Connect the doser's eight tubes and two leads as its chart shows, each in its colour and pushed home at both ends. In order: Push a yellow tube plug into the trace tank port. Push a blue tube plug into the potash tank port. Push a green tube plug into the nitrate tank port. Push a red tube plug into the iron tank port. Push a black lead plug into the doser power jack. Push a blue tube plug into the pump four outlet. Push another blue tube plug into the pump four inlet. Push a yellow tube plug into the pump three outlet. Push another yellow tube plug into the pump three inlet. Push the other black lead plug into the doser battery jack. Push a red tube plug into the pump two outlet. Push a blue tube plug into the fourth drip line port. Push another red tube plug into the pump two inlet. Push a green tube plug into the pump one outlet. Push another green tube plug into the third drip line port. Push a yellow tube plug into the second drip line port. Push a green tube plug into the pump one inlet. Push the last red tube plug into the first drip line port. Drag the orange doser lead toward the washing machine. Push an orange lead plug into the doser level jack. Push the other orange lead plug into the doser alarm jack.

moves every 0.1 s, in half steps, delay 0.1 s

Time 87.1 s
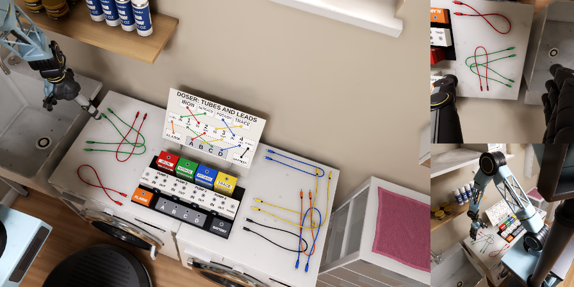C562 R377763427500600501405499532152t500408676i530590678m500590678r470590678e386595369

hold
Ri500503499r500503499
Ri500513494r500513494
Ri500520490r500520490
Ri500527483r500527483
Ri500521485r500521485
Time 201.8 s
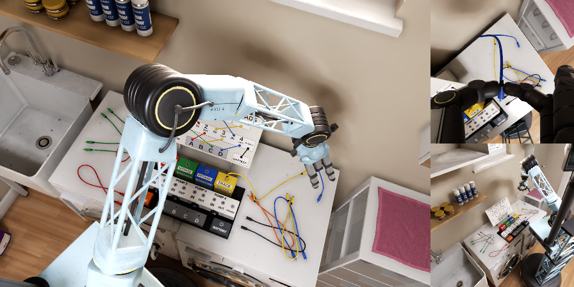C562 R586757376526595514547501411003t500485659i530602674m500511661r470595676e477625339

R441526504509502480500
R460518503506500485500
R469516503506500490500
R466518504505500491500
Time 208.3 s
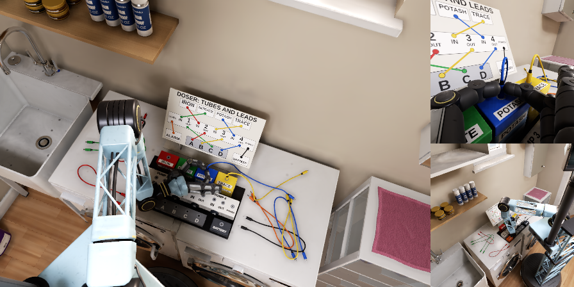C562 R503821391589500546546500411004t500485659i530602674m500512662r470595676e438708379

Rt500498500i500498502m500501499
Rt500496500i500501500m500504500r500505497
Rt500494499i500509495m500508499r500513493
Rt500494499i500514491m500508499r500517491
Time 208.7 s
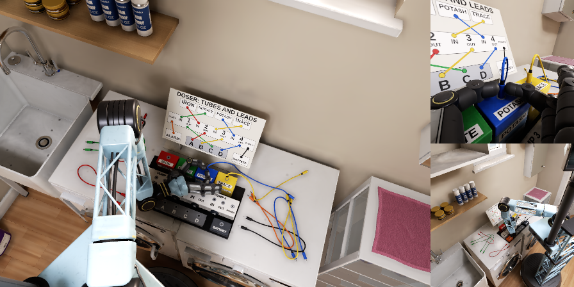C562 R503821391589500546546500411012t500481659i530604673m500516661r470600674e438708379

Rt500496499i500517487m500505499r500516490
Ri500512491m500501500r500515489
Ri500509493r500512491
Ri500509492r500509493
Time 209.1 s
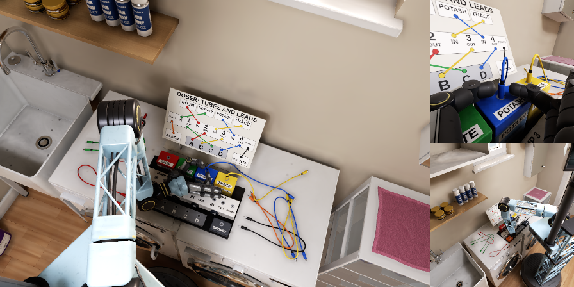C562 R503821391589500546546500411020t500478657i530617664m500521660r470618663e438708379

Ri500505496
R499498497i500505496
R484498491
R468494484
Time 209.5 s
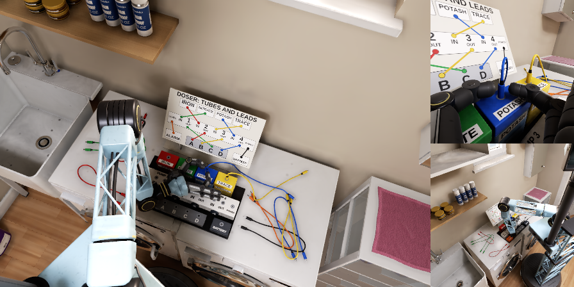C562 R503821391589500546546500411020t500477658i530623658m500520660r470624657e438708379

R455474477i500502498
R450448475r500500499e478448495
R450424479497500505500e483412489
R452410487494502510500r500501498e490384481
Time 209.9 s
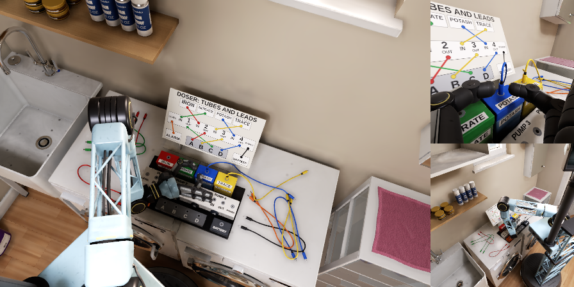C562 R493813386589501546546499411020t500477658i530623659m500520660r470623659e433702378

R432420503493504517500r500503497e490374474
R403442522491506520500t500501500i500502498m500499499e485386469
R384458536490506522500m500498499e482402467
R377464539489506524500t500503499i500501499m500495498r500503497e482414467
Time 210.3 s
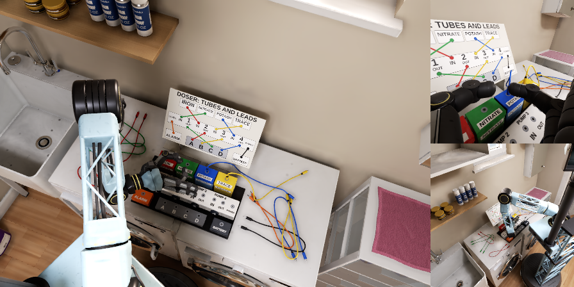C562 R477799388589515544545500411019t500477658i530622659m500520660r470620661e431678373

R378466538489504524500t500502500i500503497m500499500r500505496e486422467
R378468538489504524500i500502498m500498500r500504496e490432469
R377468539488504525500t500499501i500503497m500501501r500505495e491442470
R376468541490504526500t500500501i500504496r500505496e494448474
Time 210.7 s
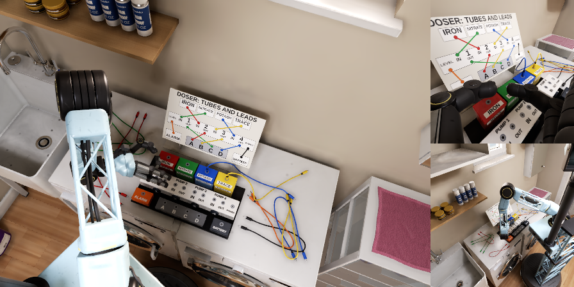C562 R448791396585535539542499409014t500479658i530621660m500517660r470620661e427658365

R377468539490504526500r500503497e497458477
R380468539490504526500t500501500e497468480
R379468540490504526500r500505496e495474484
R377468539491504525500r500505496e494484490
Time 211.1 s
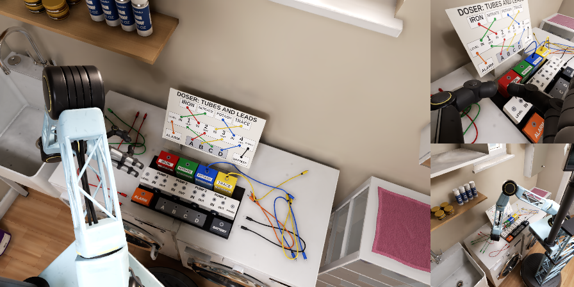C562 R425785403580550534539500408015t500479658i530621660m500518660r470619662e426652362

R376466541491504525500
R377468539490502526500
R377468539490502526500
R379468540490504526500e489512503
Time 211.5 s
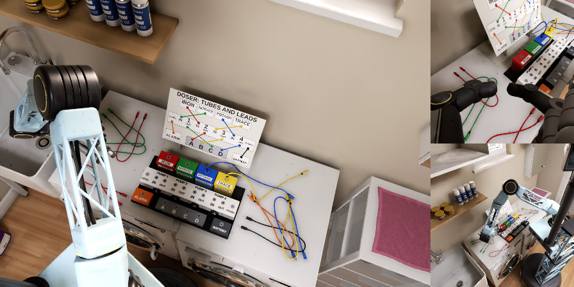C562 R396778412569567527536500407015t500480658i530621660m500518660r470624657e423650360

R385470539493504526500e489518508
R397474537494502524500
R415478529494502519500
R434482520497502514500
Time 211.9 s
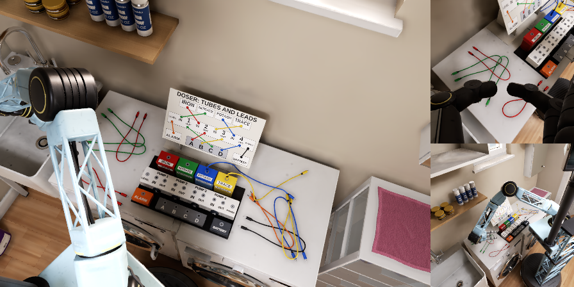C562 R376773418559578521534500406015t500480658i530621660m500518660r470624657e420653361

R458490513499500511500
hold
hold
hold
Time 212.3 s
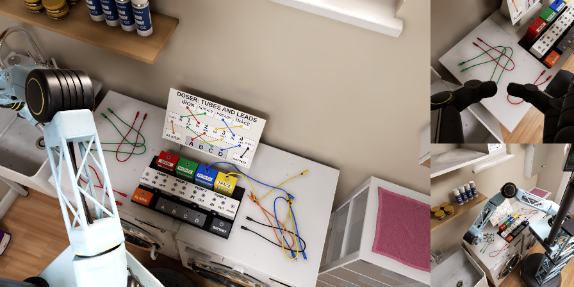C562 R369771420555581520534500406015t500480658i530621660m500518660r470624657e418655361

R500528504496496507500t500499500m500501500
R500560509492492514500t500496500m500504500
R503590515489488519500t500495500m500505500e539546533
R502606517486484524500
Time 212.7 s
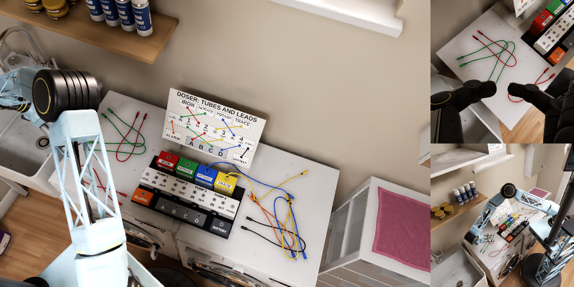C562 R369779421549585519537499407019t500478658i530621660m500520660r470624657e420657363

R502622517482482529500
R503630520479480530500
R502634522479480530500e559598542
R500632521479480530500e563610539
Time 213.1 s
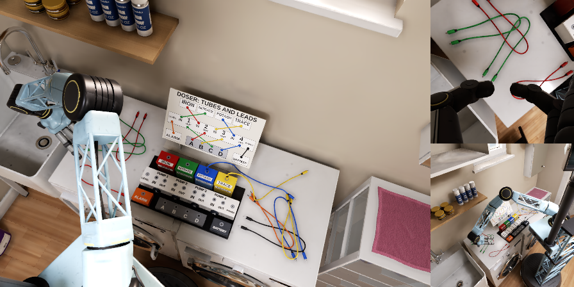C562 R368805425531594512549495413024t500475658i530621660m500523660r470624657e429672371

R501630519477480529500
R502626517477482529500
R501616514480484523500
R500600509485488519500
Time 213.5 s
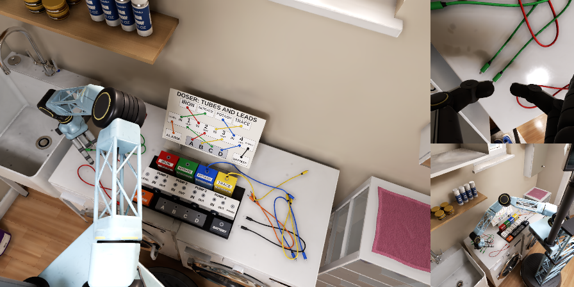C562 R368832429512599498562491422025t500475658i530621660m500523660r470624657e439696378

R501578503493492512500
R502556501e507550504
R500530500
hold
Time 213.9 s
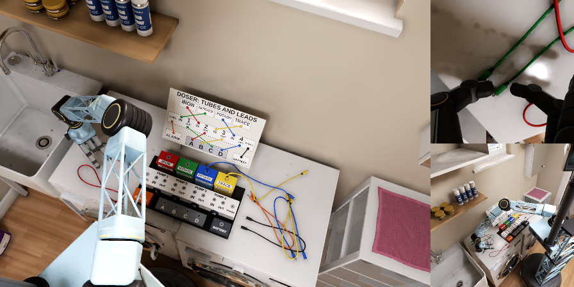C562 R368847430506600493566491425025t500475658i530621660m500523660r470624657e442713380

R500500500500500500500
hold
hold
hold
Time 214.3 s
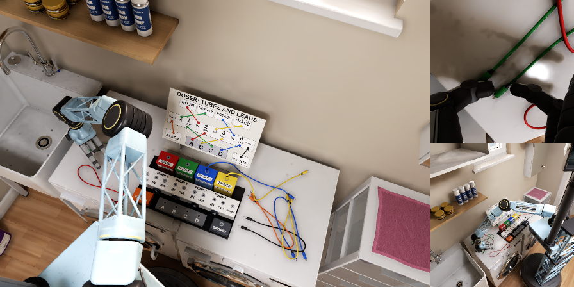C562 R367847430506600493566491425025t500475658i530621660m500523660r470624657e442714380

R500500496500502500500
R498504492
R496504491499504502500
R494504490499504502500
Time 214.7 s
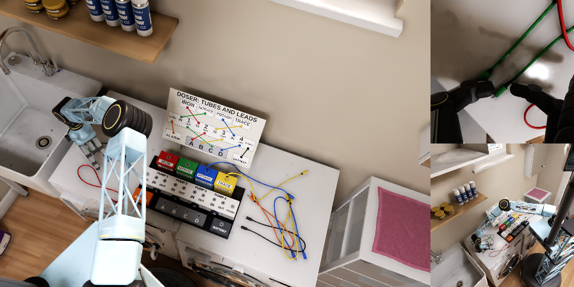C562 R367847429506600493565491425024t500475658i530621660m500523660r470624657e442714380

R496506491499504502500
R494508490
R495508493
R497510494
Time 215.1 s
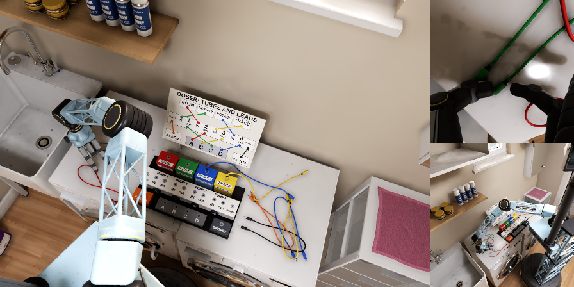C562 R366849427504600493564492423024t500475658i530621660m500523660r470624657e442714380

R497510494
R497508494
R497506496t500499501
R499506497498500499500
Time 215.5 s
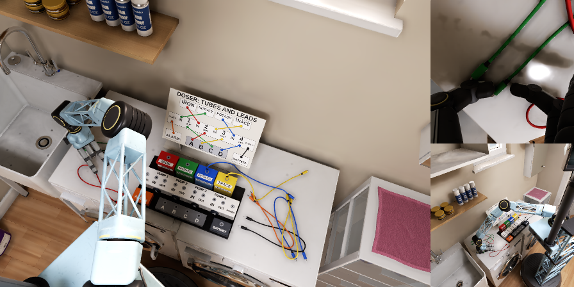C562 R365850427504600493563492423024t500476657i530621660m500523660r470624657e441715380

Rt500501501i500504497m500499500
Rt500504502m500495500
hold
Rt500503501m500495500
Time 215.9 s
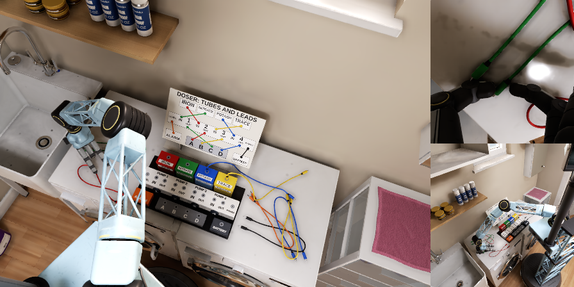C562 R365850427504600493563492423017t500479657i530624657m500519660r470624657e441715380

Rt500503501m500495500
Rm500495500
Rt500503501m500498500
Rt500501499i500498501m500494497r500499501
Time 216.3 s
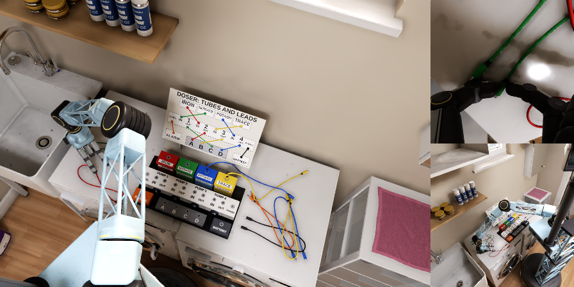C562 R365850427504600493563492423011t500481657i530625657m500515660r470624657e441715380

Rt500506496i500494505m500486491r500496503
Rt500509494i500493506m500481488r500492506
R503502499t500509495i500492506m500485491r500493506
Rt500512495i500492506m500483491r500492506
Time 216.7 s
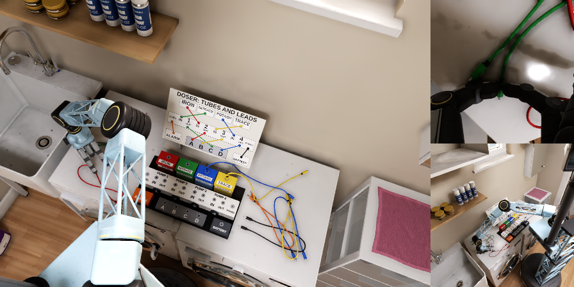C562 R365850426504600492563491423005t500483655i530619662m500511657r470618662e441716380

Ri500492506m500482491r500492506
Rt500513494i500492505m500481490r500492506
Rt500513494i500492505m500479487r500492505
R503500499t500514493i500492505m500478486
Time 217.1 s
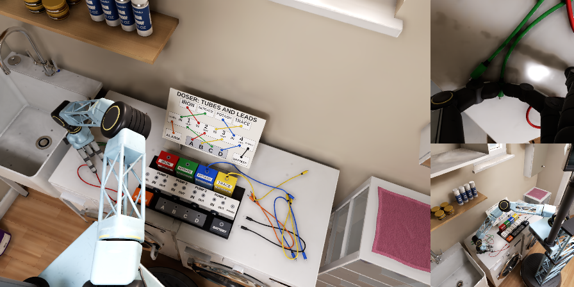C562 R365850426504600492563491423004t500484656i530608669m500510659r470611668e441715380

R502496501i500492505r500496503
R502492501i500492504r500493504
R500488500
R500488500t500514492i500495502m500477485r500499500
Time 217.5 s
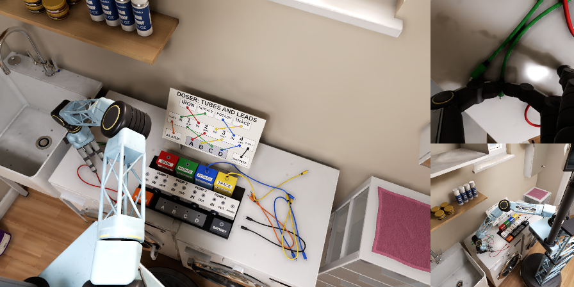C562 R365849426505600492563491423003t500484657i530599674m500511659r470605672e441715380

R500488500
R500488500
R500486500i500498501r500507495
R500486500
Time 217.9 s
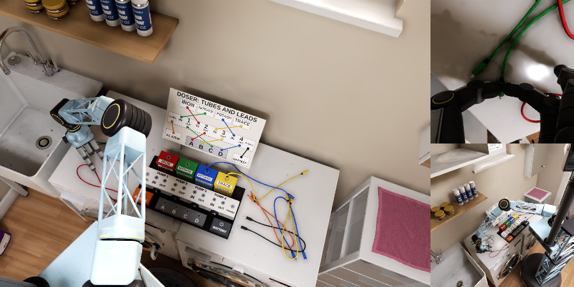C562 R365847426505600492563491423003t500484657i530596676m500511660r470601675e441713380

R500490500
hold
hold
R500496500
R500482500
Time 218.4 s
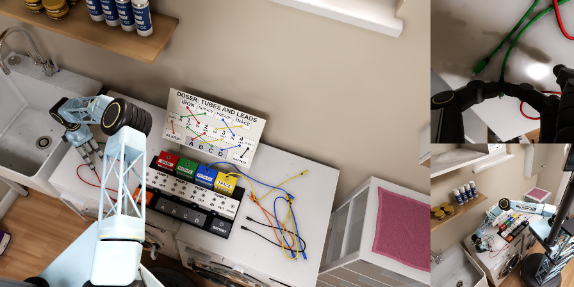C562 R365845426505600492563491423003t500484657i530595676m500511660r470601674e442711380

R500464500
R501446498
R505434496500502500500e522456498
R507426495e524452497
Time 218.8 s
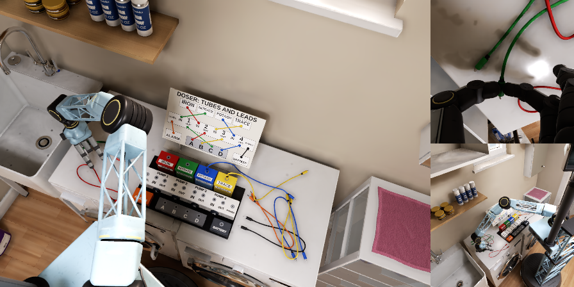C562 R365839426504600492563491423003t500484657i530595676m500511660r470601674e443706380

R510422494e525448496
R508420493497502501500
R511420492
R511422492498502499500
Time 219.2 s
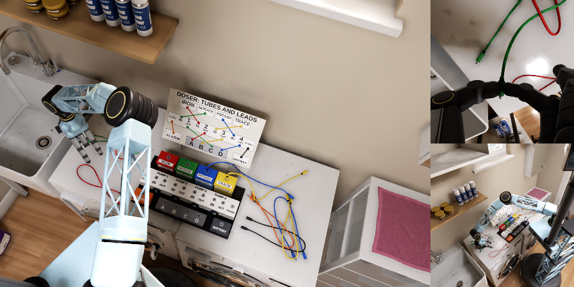C562 R367822425504600492562492422003t500484657i530595676m500511660r470601674e449695379

R509420491500502500500
R509420491
R514420492498502499500e524450486
R511420492498502499500e524456486
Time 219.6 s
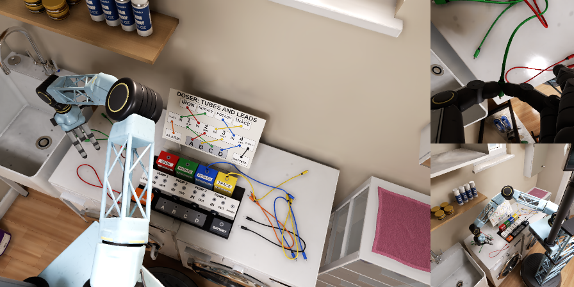C562 R369806423504600493561492421003t500484657i530595676m500511660r470601674e453682376

R509422491498502499500
R511422492
R511420492498502499500
R511420492
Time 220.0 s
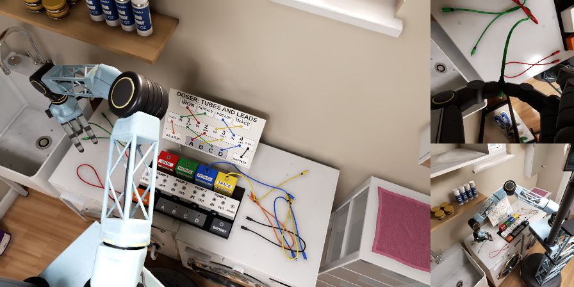C562 R372787421504600492560491421003t500484657i530595676m500511660r470601674e459669372

R510420494
R509422491500502500500
R508420493e518460480
R511420492498502499500
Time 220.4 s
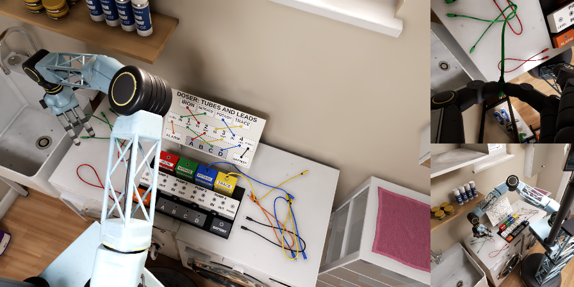C562 R373773420504600492559492420003t500484657i530595676m500511660r470601674e461661368

R510422494497502501500
R508422493
R508420493500502500500
R509418491
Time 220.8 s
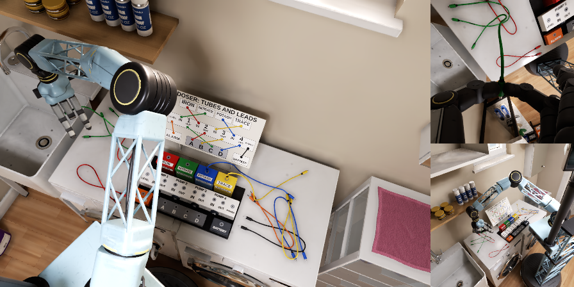C562 R375756419503600492558492419003t500484657i530595676m500511660r470601674e465653363

R510420494498502499500
R510422494498502499500
R510422494e510470478
R509420491500502500500
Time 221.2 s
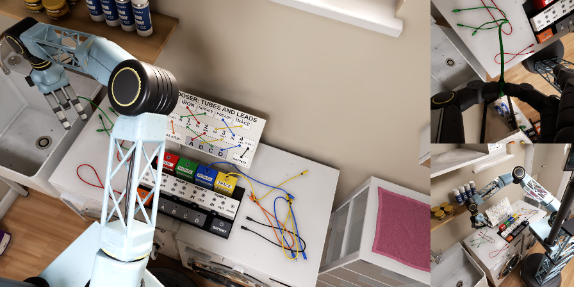C562 R377739417503600492557491418003t500484657i530595676m500511660r470601674e466644358

R508420493
R508420493498502499500
R508422493498502499500
R508428493
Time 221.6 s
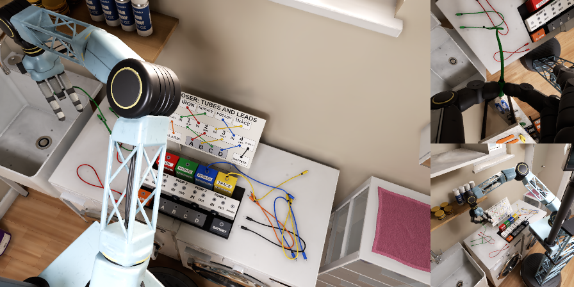C562 R379722416503600492556492417003t500484657i530595676m500511660r470601674e468637352

R508434493500502500500
R507446495
R504460497
R503480499
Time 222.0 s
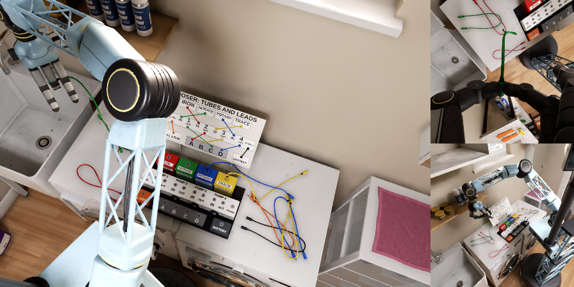C562 R381708414503600492555492417003t500484657i530595676m500511660r470601674e468631348

hold
hold
hold
hold
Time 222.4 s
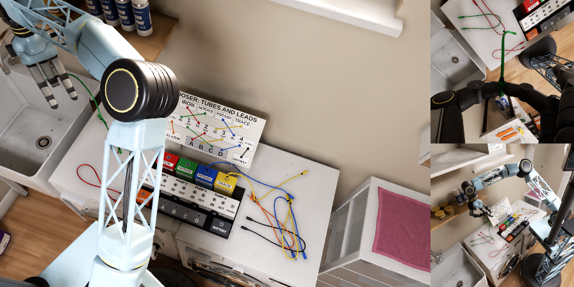C562 R381706414503600492555491417003t500484657i530595676m500511660r470601674e468631347

hold
hold
hold
hold
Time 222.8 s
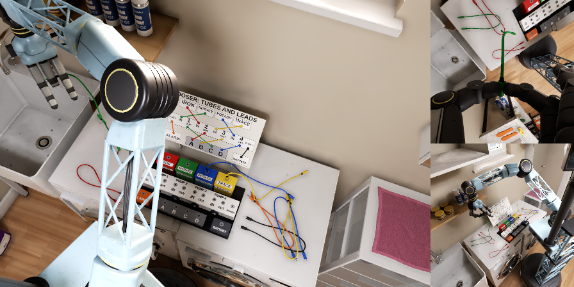C562 R381706414503600492555491417003t500484657i530595676m500511660r470601674e468631347

hold
hold
hold
hold
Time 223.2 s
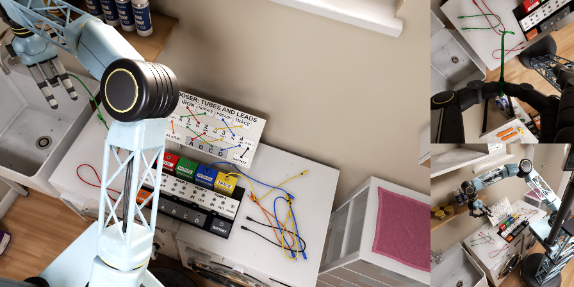C562 R381706414503600492555491417003t500484657i530595676m500511660r470601674e468631347

hold
hold
hold
hold
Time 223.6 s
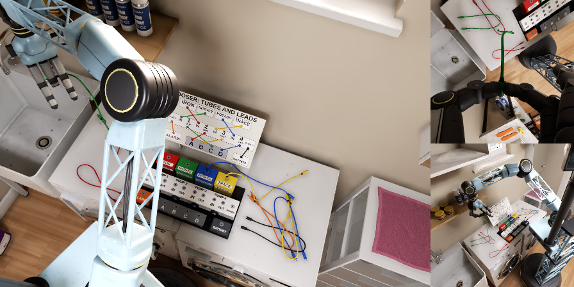C562 R381706414503600492555491417003t500484657i530595676m500511660r470601674e468631347

hold
hold
hold
hold
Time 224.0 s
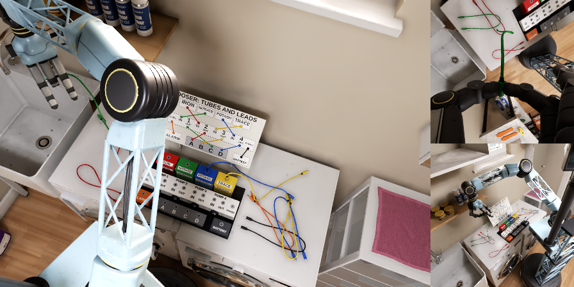C562 R381706414503600492555491417003t500484657i530595676m500511660r470601674e468631347

hold
hold
hold
hold
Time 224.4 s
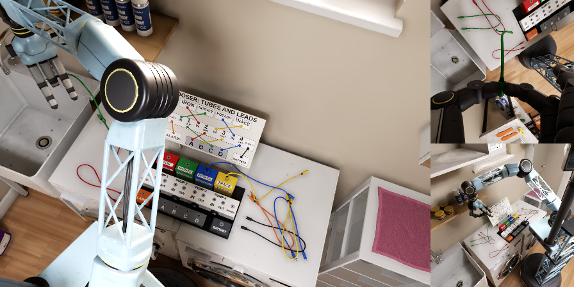C562 R381706414503600492555491417003t500484657i530595676m500511660r470601674e468631347

hold
hold
hold
hold
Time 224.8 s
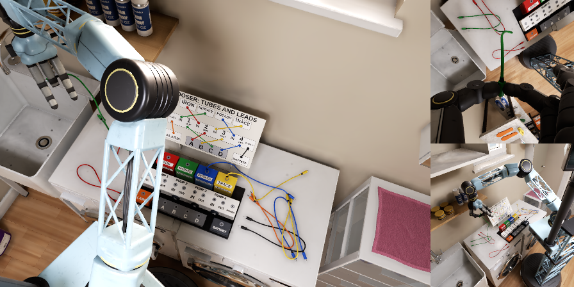C562 R381706414503600492555491417003t500484657i530595676m500511660r470601674e468631347

hold
hold
hold
hold
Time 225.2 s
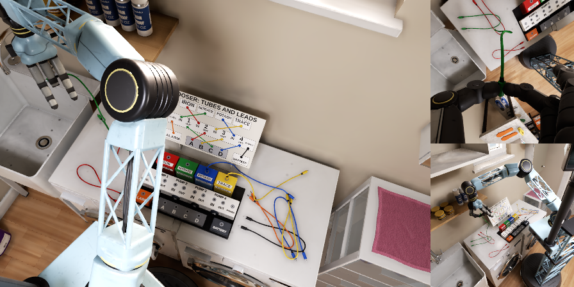C562 R381706414503600492555491417003t500484657i530595676m500511660r470601674e468631347

hold
hold
hold
hold
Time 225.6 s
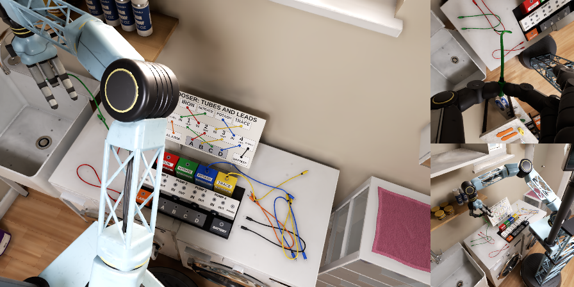C562 R381706414503600492555491417003t500484657i530595676m500511660r470601674e468631347

hold
hold
hold
hold
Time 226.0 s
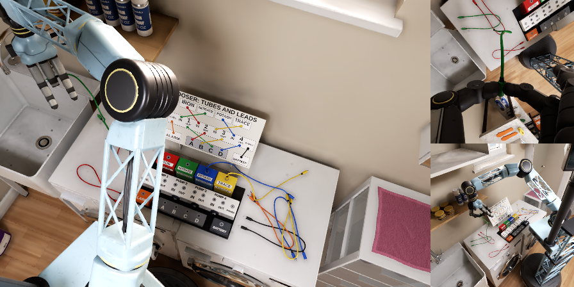C562 R381706414503600492555491417003t500484657i530595676m500511660r470601674e468631347

hold
hold
hold
hold
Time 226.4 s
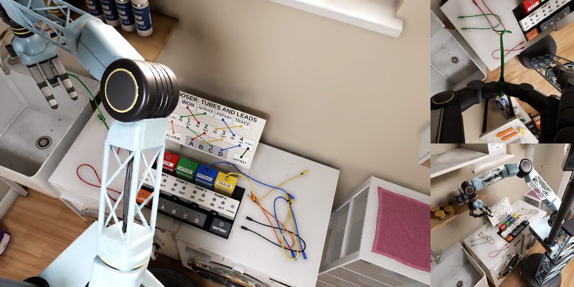C562 R381706414503600492555491417003t500484657i530595676m500511660r470601674e468631347

hold
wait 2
R501512514508498490500
R503526531515498481500
R499536543519496474500e451508514
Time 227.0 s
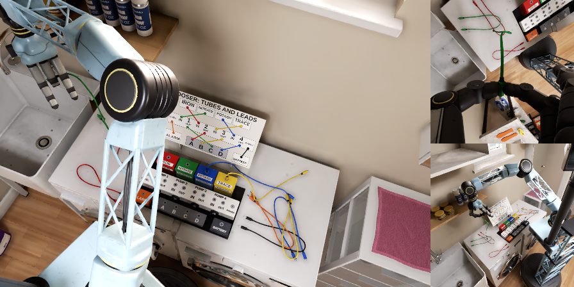C562 R382707415505600493555491417003t500484657i530595676m500511660r470601674e467631347

R501540548521496470500
R505544549524496470500
R504546546525496471500
R503548543525494471500
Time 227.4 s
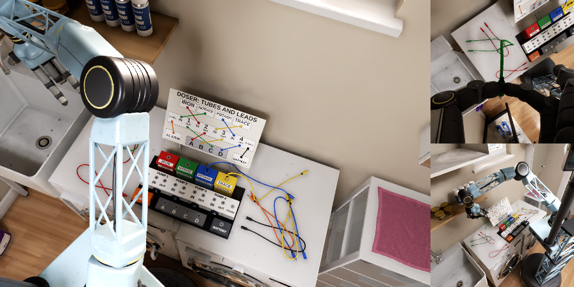C562 R382715426524597507555492417003t500484657i530595676m500511660r470601674e456633351

R503550543526494469500
R504554541526496469500
R504554539525496471500
R504556539525494471500e448532519
